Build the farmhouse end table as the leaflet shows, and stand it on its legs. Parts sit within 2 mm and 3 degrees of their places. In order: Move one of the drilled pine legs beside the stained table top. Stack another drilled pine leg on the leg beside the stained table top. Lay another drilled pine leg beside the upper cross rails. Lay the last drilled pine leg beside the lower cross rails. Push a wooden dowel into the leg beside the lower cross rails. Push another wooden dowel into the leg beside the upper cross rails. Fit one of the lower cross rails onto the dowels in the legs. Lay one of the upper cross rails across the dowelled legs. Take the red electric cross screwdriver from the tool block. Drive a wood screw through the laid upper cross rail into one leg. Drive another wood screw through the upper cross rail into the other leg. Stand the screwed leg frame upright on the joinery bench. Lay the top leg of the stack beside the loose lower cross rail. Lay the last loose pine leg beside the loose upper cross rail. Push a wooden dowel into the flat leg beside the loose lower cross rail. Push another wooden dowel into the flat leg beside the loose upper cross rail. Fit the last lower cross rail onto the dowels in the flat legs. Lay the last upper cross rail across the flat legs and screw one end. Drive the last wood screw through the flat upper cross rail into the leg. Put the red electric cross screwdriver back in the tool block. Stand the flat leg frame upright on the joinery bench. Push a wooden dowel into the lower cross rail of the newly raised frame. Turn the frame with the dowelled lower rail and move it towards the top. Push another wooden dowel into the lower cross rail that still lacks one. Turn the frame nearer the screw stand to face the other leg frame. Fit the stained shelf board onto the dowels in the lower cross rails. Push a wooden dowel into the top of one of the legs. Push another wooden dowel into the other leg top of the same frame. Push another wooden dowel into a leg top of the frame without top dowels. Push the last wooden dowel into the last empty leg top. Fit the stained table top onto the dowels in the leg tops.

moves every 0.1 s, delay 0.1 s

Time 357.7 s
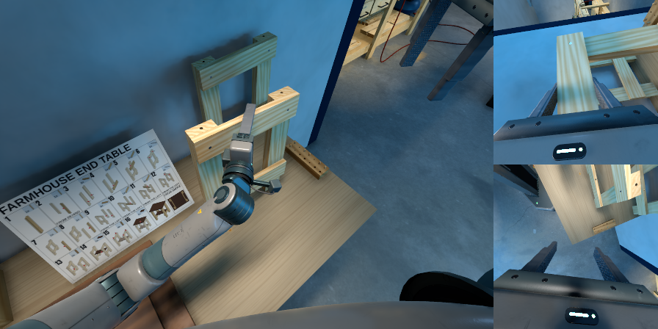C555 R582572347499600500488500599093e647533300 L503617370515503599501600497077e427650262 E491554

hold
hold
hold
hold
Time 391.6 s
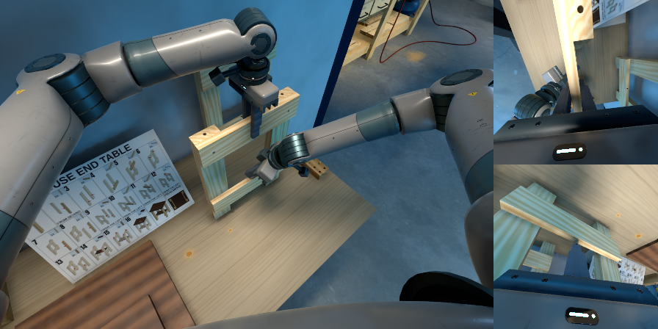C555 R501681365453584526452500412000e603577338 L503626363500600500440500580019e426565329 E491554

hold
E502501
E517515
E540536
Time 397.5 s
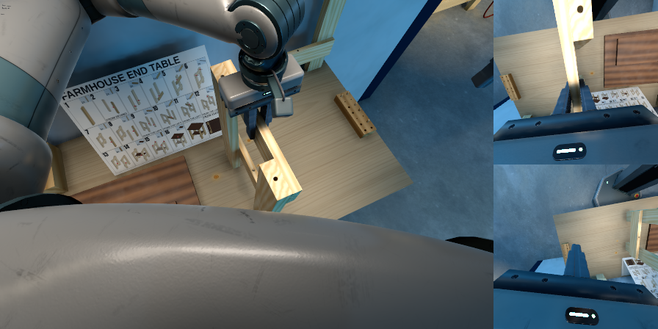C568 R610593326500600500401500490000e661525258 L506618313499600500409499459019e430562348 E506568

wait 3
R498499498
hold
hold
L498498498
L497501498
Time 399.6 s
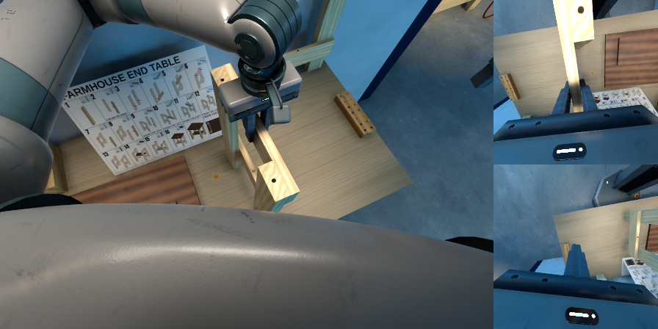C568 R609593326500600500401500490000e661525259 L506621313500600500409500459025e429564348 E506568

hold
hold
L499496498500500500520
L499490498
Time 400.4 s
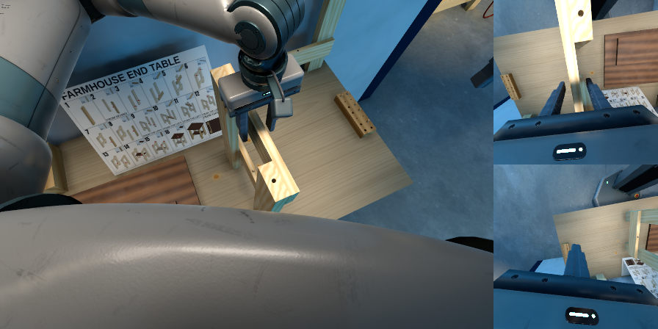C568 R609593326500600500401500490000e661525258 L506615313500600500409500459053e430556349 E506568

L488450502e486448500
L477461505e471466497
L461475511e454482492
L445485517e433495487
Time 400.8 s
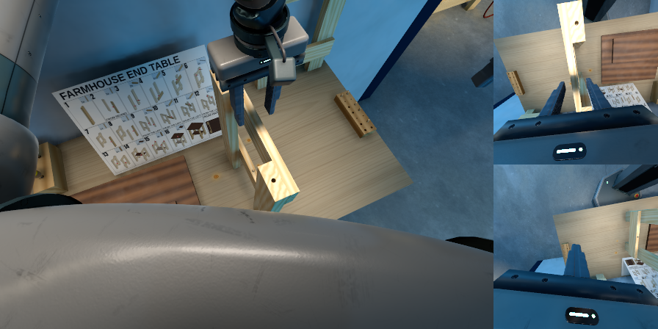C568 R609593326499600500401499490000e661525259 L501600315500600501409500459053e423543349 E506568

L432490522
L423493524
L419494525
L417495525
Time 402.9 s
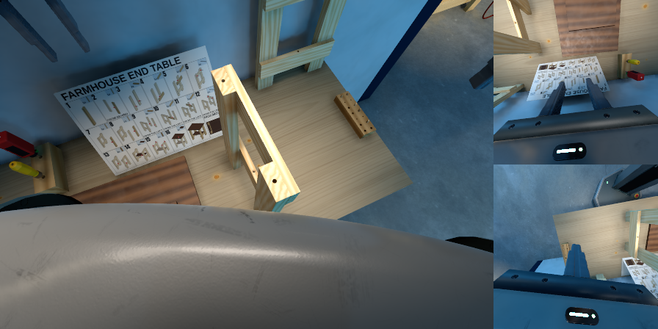C568 R610594326500600500401500490000e662526259 L411594345500600500409500459053e346547293 E506568

hold
L502500499
hold
hold
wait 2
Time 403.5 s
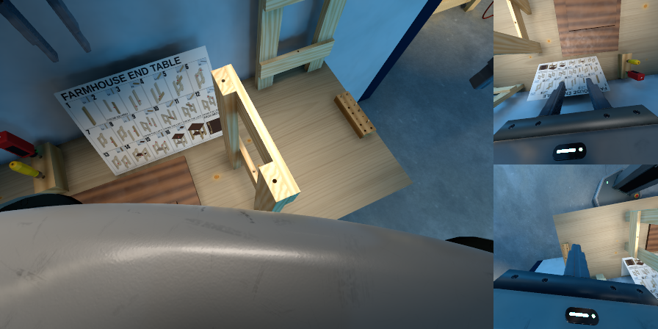C568 R610594326500600500401500490000e662526259 L411594345500600500409500459053e347547293 E506568

hold
B502495502
B506486506
B511475512
L505498500 B515465516
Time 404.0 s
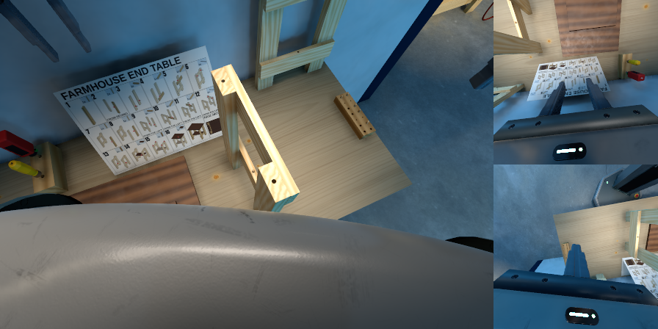C568 R610593327500600500401500490000e666526261 L412594346500600500409500459053e350547294 E506568

B518456520
B521449523
B524444526
B527440528
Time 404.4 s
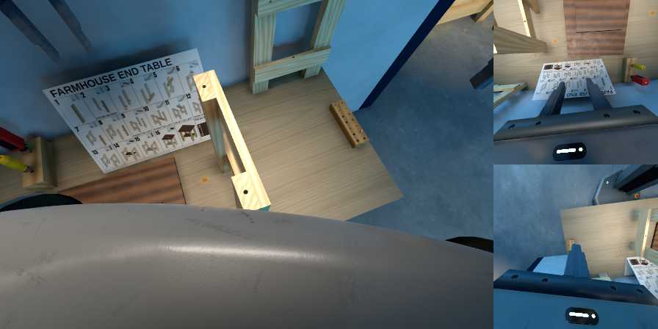C568 R610594327500600500401500490000e665526262 L412594346500600500409500459053e350547293 E506568

B528437529
B528436530
B527437529
B527440528
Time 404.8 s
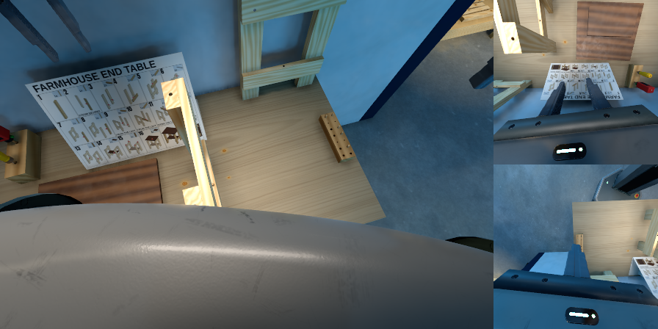C568 R610594327500600500401500490000e665525262 L411594345500600500409500459053e349547293 E506568

B525444526
B522450523
B518457520
B514466516
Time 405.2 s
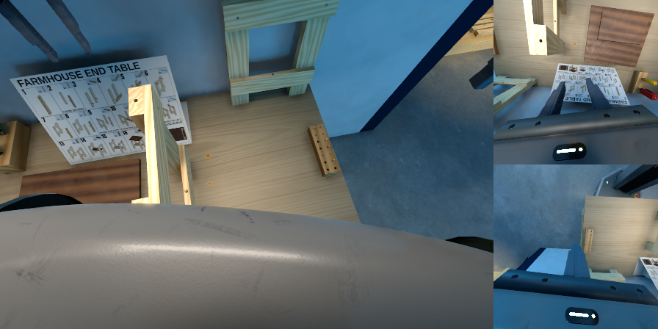C568 R609594326499600500401499490000e663525260 L411593345499600500409499459053e347547293 E506568

B510475512
B506486506
hold
hold
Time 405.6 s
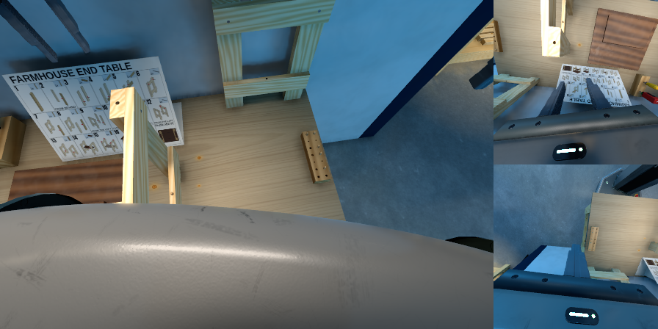C568 R609594326499600500401499490000e661525258 L410593345499600500409499459053e345547293 E506568

hold
hold
hold
hold
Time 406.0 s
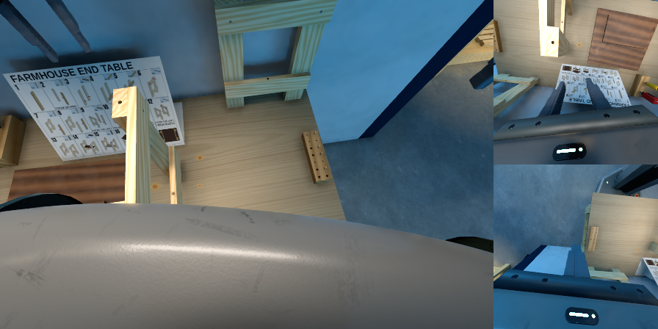C568 R610593326500600500401500490000e663526259 L411594345500600500409500459053e348547294 E506568

hold
hold
hold
R497504499501502499519 L505499502500503500500
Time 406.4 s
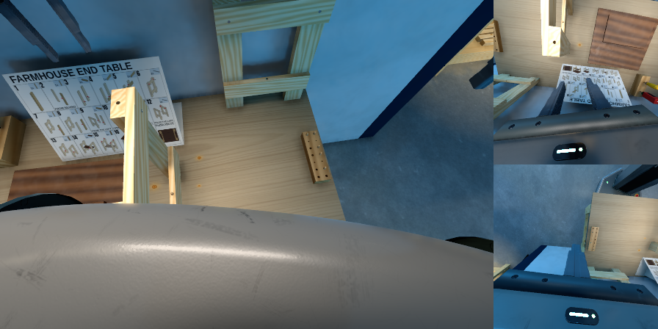C568 R610594326500600500401500490000e662526259 L411594345500600500409500459053e346547293 E506568

R495511499502505499500 L513499506500506500500
R492525500503510498500 L527500514500513500500
R488539501505515496500 L541500522500520500500
R483554503507521495500 L556500531500527500500
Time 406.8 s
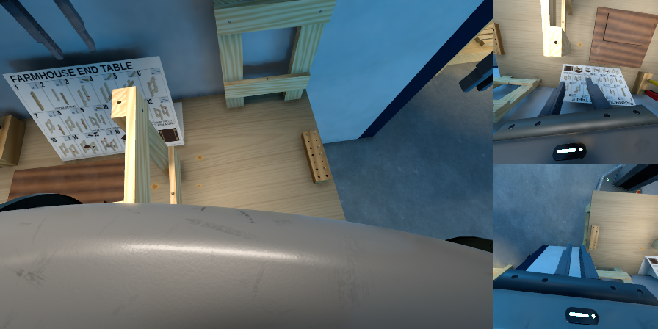C568 R608598327501600502400501496019e662527261 L416594348500600500406500466053e351547301 E506568

R478565503509525493500e491511534 L568500537500533500500e551500564
R475572502510529493500e486513544 L575500541500536500500e558491565
R473575502511530493500e482517553 L578500542501538500500e564489562
R473577501511531493500e475525562 L579500542501538500500e567491558
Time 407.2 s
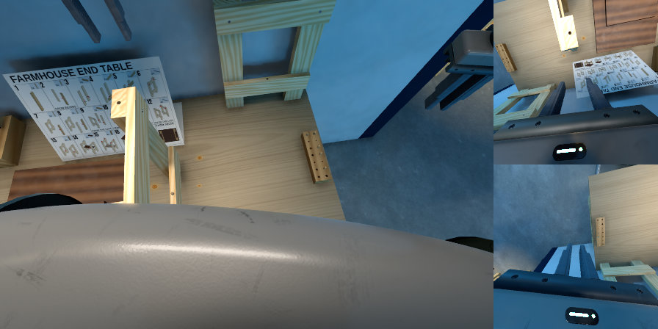C568 R602618328511599509403509523019e658531272 L436594359500600499400500500053e367546320 E506568

R473577500511531493500e469535567 L579499542501538499500e571495554
R473577500512531493500e464545568 L579499543501538499500
R472577500512531493500e458555567 L579500543501539499500e553500533
R472577500512531493500e453563563 L579501543501539499500e580498541
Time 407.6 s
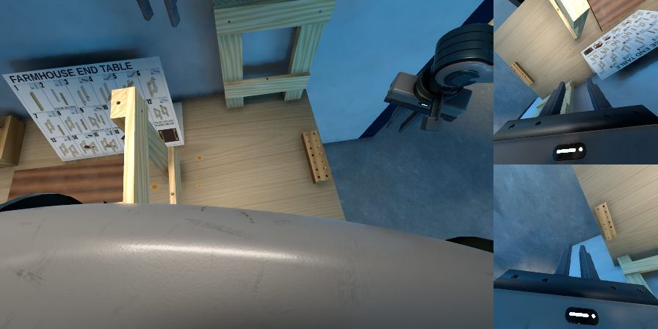C568 R594642328523596514417512554019e648542293 L460594373500600500408500540053e389544336 E506568

R472577500512531493500e449569556 L579502543501539500500
R472577499512531493500e445574548 L579503543501538501500
R473577499511532493500 L579506542501538500500
R473577499511531492500 L578509542501538500500
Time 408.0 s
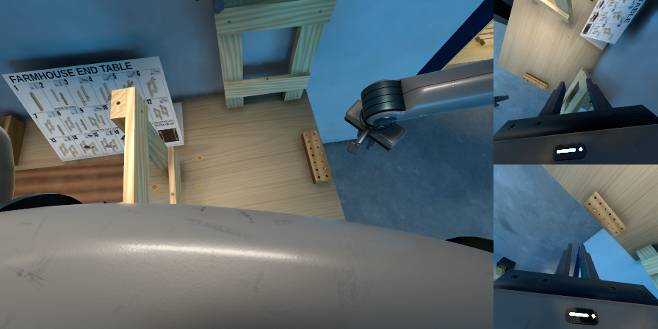C569 R586667328536592515440510580019e631564309 L485595386500600499432500574053e415543346 E506568

R473575499511531492500 L576511541501538499500
R475568498510527493500 L569513538501534499500
R478558498509524494500 L560512533502530499500
R484543497507518496500 L545510525502523499500
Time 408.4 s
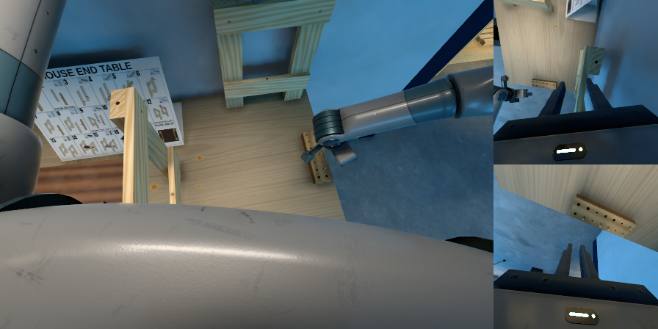C569 R578690328548587511470505595019e614586314 L508599399500600498466502594053e443543349 E506568

R488529498505512497500 L531507518502516500500
R493516498503507499500 L517504510502509500500
hold
R498502499501501500500
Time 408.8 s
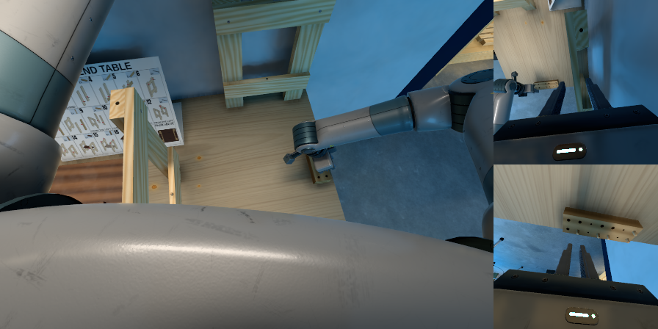C569 R574699328552585508483501599019e608594314 L518601405500600499483501599053e455543349 E506568

hold
L499499499500500499500
hold
hold
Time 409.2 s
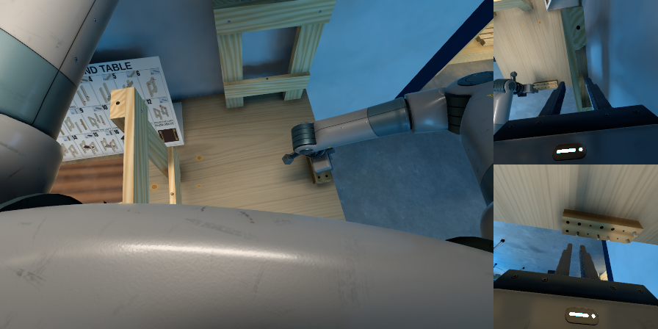C569 R574700328552585508484500599019e608594314 L519601406500600500483500599053e455543349 E506568

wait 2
R500499500 L498499498
L497499498
hold
R500499500
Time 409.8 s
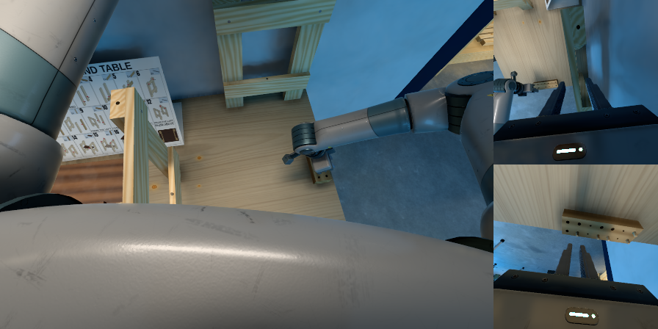C569 R574700328552585508484500599019e608594314 L518601406500600500483500599053e454543349 E506568

hold
hold
R500505499
R501511499
R501520499
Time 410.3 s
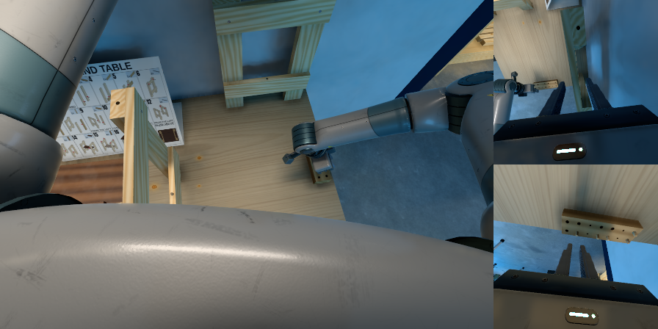C569 R575701328552585508484500599019e608595314 L518601406500600500483500599053e454544349 E506568

R502525499
R501525499
R500520499
R500512499
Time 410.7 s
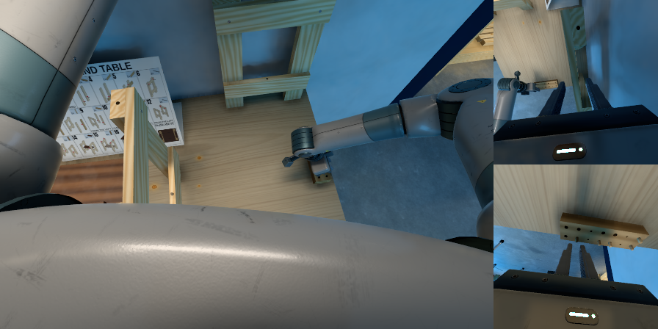C569 R575708328552585508484500599019e606599312 L518601406500600500483500599053e454544349 E506568

hold
hold
R499500500501500500481
hold
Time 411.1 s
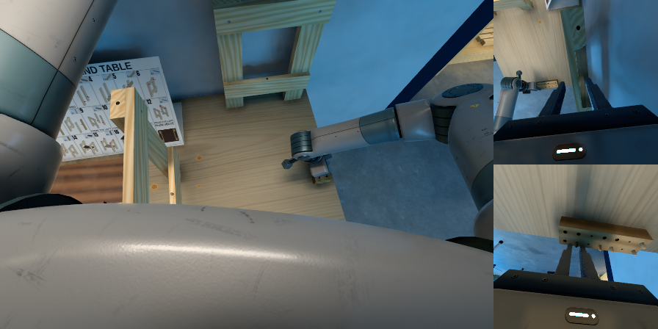C569 R575710328552585508484500599016e605600312 L518601406500600500483500599053e454544349 E506568

hold
R499499499500500500500
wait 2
E500498
E495481
E488453
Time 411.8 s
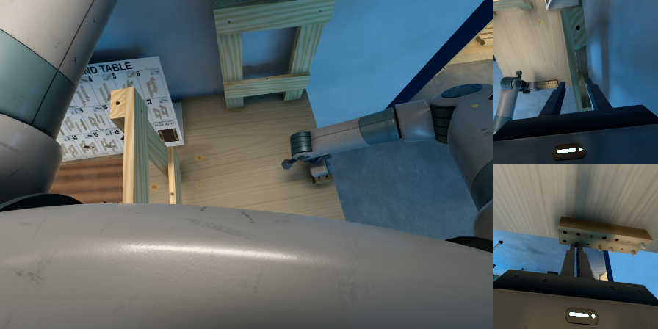C568 R575710328552585509484500599006e605600312 L518601405500600500483500599053e454544349 E506568

E481427
E478417
R500499500 E482432
hold
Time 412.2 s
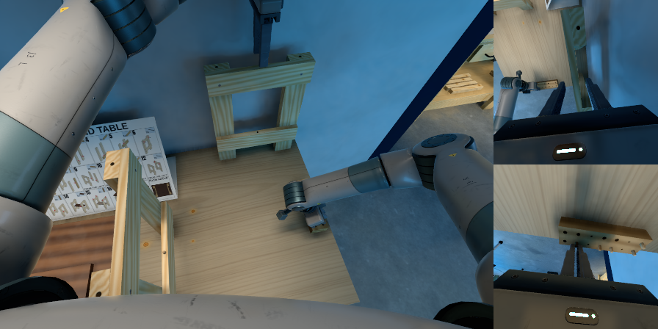C552 R568716329552585512477500597006e599605315 L506607402500600500476500597053e446549341 E502552

hold
hold
hold
hold
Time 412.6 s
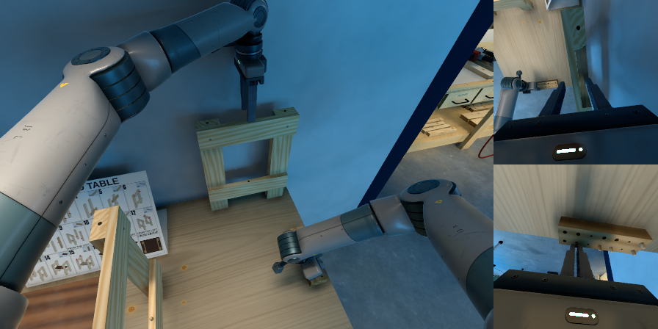C547 R566718330551585514474500597006e597608316 L501609401500600500474500596053e443551338 E500546

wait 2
L500504498
L501509498
L501518498
L501524498
L501530498500500501500e506515499
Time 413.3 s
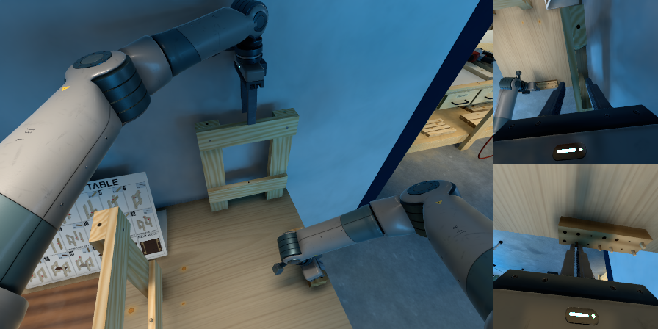C547 R566718330551585514474500597006e597608317 L502612401500600500474500596053e443554338 E500546

L500533498e505515499
L500533498e506518499
L499531498e505518499
L499525498
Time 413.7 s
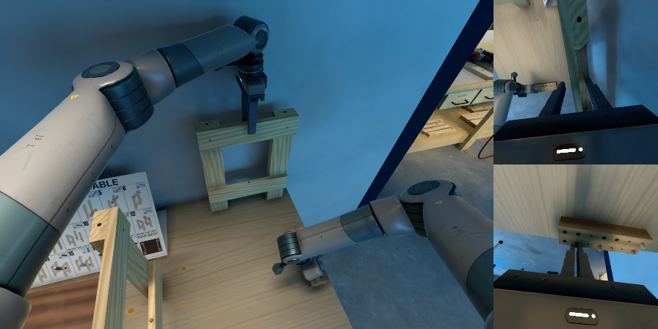C547 R565718330551585514474500597006e597607317 L502622401499600500474500596053e444559338 E500546

L499518498
L499511498
hold
hold
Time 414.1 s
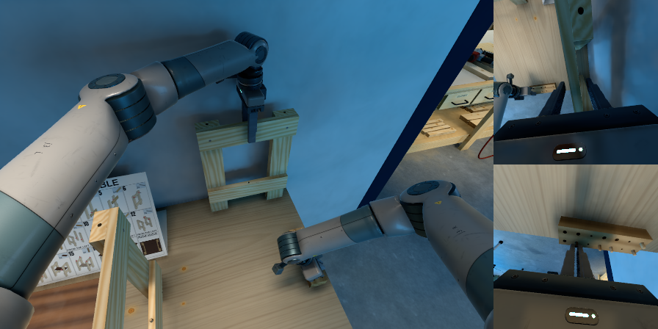C547 R566718330551585514474500597006e597608316 L502629401499600500474500596053e444562338 E500546

L499500498500500500460
L499499498500500500460
L499499498500500500460
L499499498500500499482
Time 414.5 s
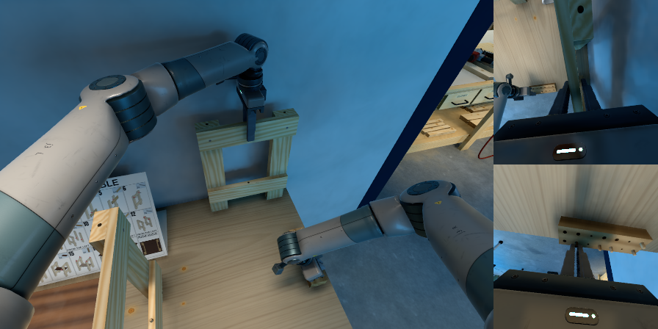C547 R566718330551585514474500597006e597608316 L502629401499600500474500597019e444562338 E500546

hold
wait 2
R499493499
R499487499
R500480499
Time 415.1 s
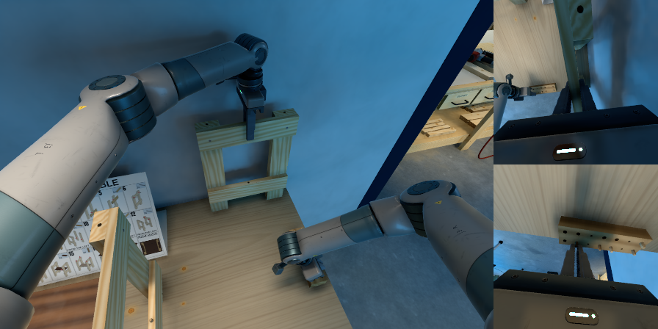C547 R565717329551585514474500597006e597607317 L502629401499600500474500597019e444562338 E500546

R499477499
R497474501500498500500
R492473506500496500500
R483474514500491500500
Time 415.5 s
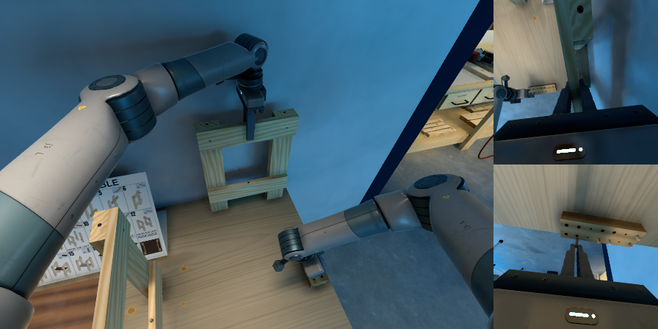C547 R565710330551585515473500596006e599603318 L502629401499600500474500597019e444562338 E500546

R473475523500487499500
R460474535500480499500
R450471544500475499500e464475525
R441468551500470500500e460470526
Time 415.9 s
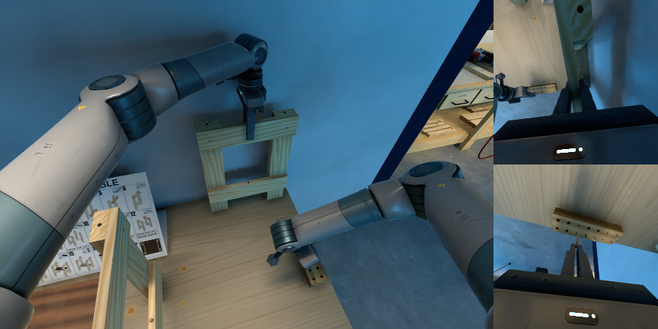C547 R555702339548585523456500590006e593597324 L502629401499600500474500597019e444562338 E500546

R437466554500468500500
R435465556501467500500
R434464556501467500500
R434464555501467500500
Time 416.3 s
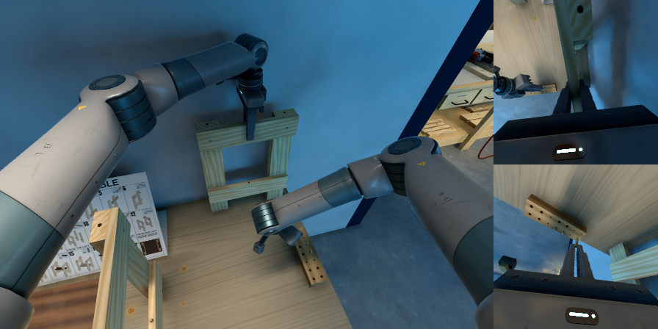C547 R535692356537585538428500570006e581587331 L502629401499600500474500597019e444562338 E500546

R433464555500467500500
R434464554500467500500
R435466555500468500500
R443471557501471501500
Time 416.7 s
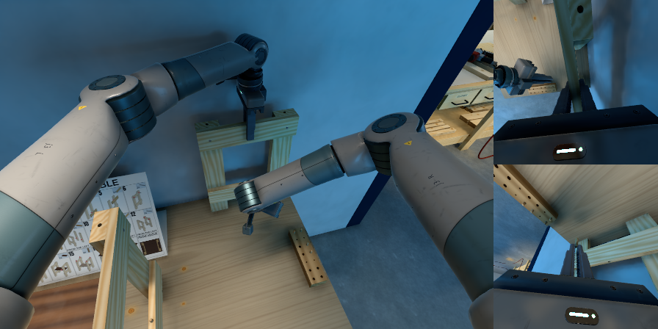C547 R515681374522585548409501541006e570577335 L502629401499600500474500597019e444562338 E500546

R452477560501475501500
R468487561501481501500
R481495558501487501500
R492500547
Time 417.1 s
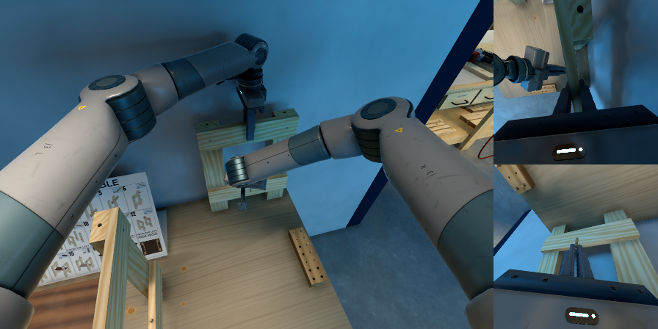C547 R503676392510585552402500518006e564572336 L502629401499600500474500597019e444562338 E500546

R498503534
R501502519500499500500
R501501509
hold
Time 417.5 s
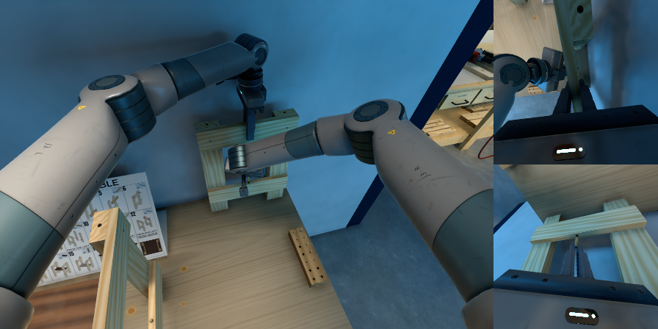C547 R502677401508585552401500516006e562573336 L502629400499600500474500597019e444562338 E500546

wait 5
R501499498
hold
hold
hold
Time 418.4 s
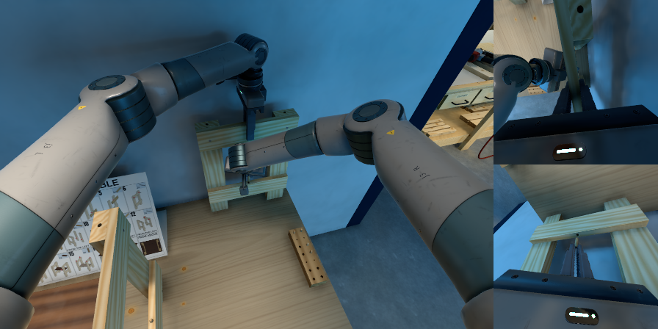C547 R502677401508585552401500516006e562573336 L502629401499600500474500597019e444562338 E500546

hold
R499503500
R499507502
R498511502
R499512501
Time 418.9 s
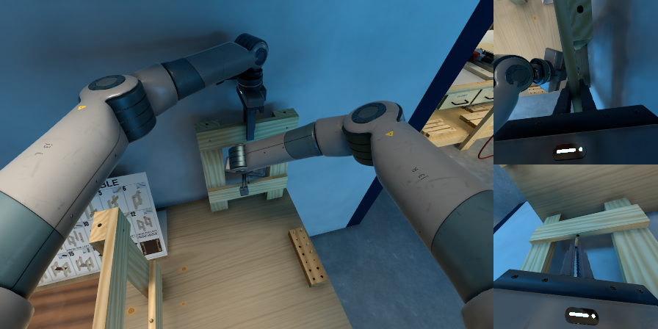C547 R502679402509585552401500516006e561575336 L502629401499600500474500597019e444562338 E500546

R499512500
R499509499501499500500
R499505499
hold
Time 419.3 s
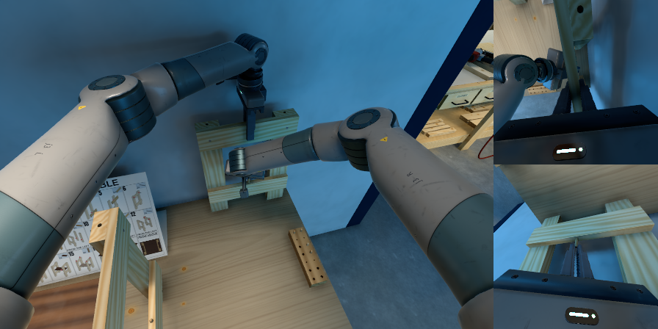C547 R502682403508584553401500515006e560577335 L502629401499600500474500597019e444562338 E500546

hold
hold
R500503499
R500506499
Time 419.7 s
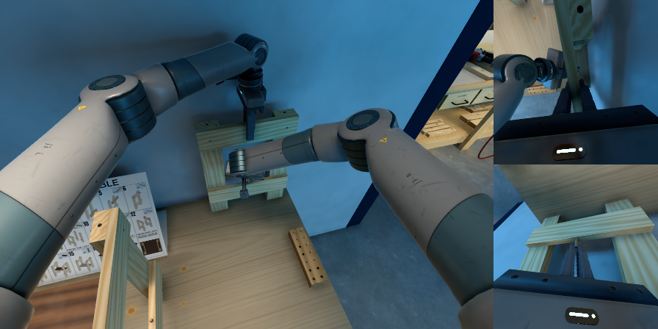C547 R502683403508584553401500515006e560578336 L502629401499600500474500597019e444562338 E500546

R500508499
R500509499500500500510
R500508499500500500509
hold
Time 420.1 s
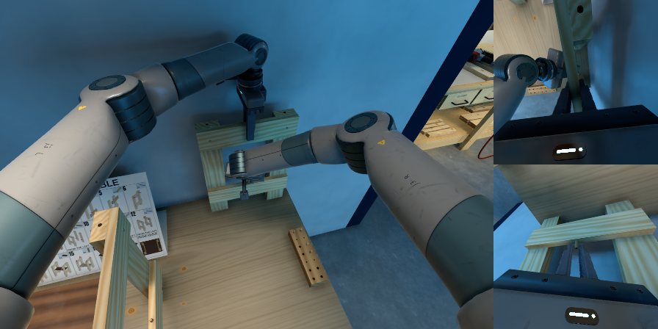C547 R502686403508585553401500515015e559580335 L502629401499600500474500597019e444562338 E500546

hold
R500498498
R500494498
R500489499
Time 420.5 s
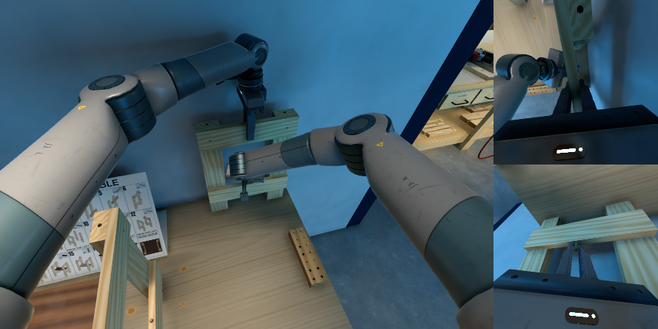C547 R502686402508584553401500515015e559580335 L502629401499600500474500597019e444562338 E500546

R500485500
R500484500499500500500
R500488499
hold
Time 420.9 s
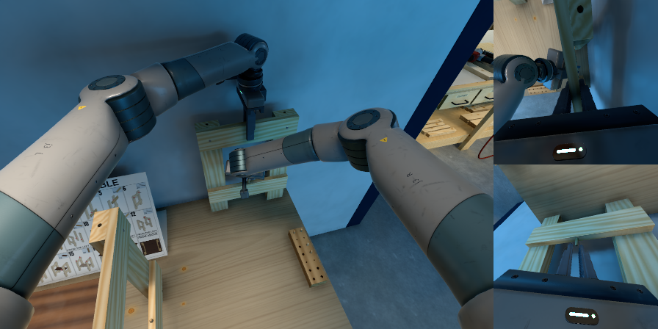C547 R502682403508585553401500515015e560577336 L502629401499600500474500597019e444562338 E500546

hold
R500497499500501500485
R500498499
hold
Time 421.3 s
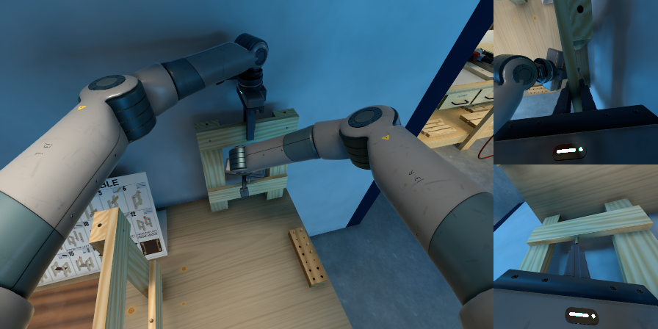C547 R502681403508585552401500516000e560576336 L502629401499600500474500597019e444562338 E500546

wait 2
R500501499
R500503499
R500506499
R499508499
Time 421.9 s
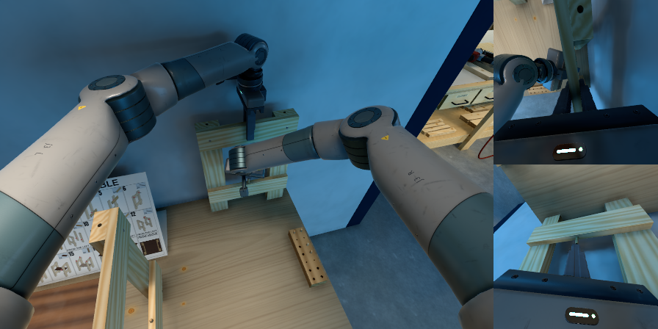C547 R502681403508585552401500516000e560577336 L502629401499600500474500597019e444562338 E500546

R499511498
R500515499
R500516499 L499499499500500499500
R500517499
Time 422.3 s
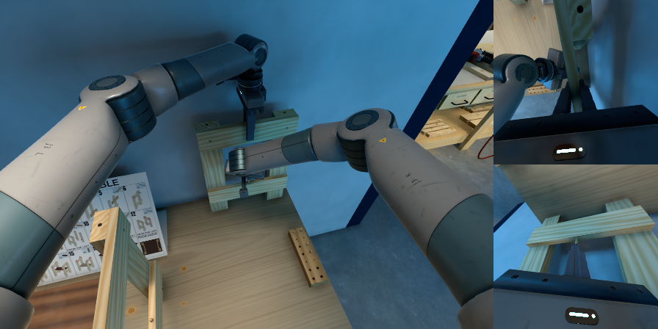C547 R502683403509585553401500516000e559578336 L502629401499600500474500597019e444562338 E500546

R500517499
R500517499
hold
R500514499
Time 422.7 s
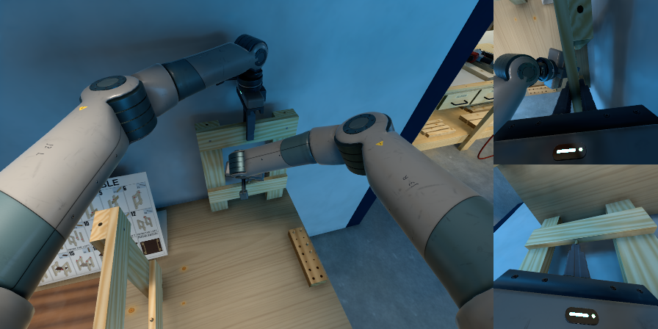C546 R502685404509584553401500516000e559580336 L502629401499600500474500597019e444562339 E500546

hold
hold
E508508
E531531
E560559
